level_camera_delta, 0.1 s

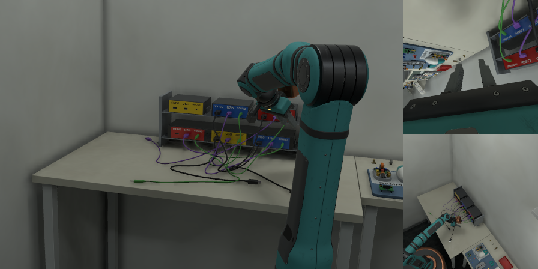R 298 379 1669, 58 66 47, -62 -1 78, 33. Camera 565, 1 25 97, 100 -4 0

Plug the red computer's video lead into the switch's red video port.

R497509469498541501500
